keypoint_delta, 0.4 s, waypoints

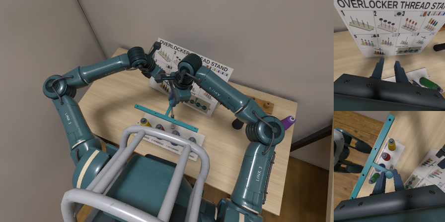R -11 659 364, -29 95 -8, -28 0 96, 21. L -61 692 530, 35 88 31, 66 0 -75, 29. Base. Camera 963, -5 90 44, 100 5 0

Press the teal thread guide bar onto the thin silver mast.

R500511500494500520506500480 B500500500
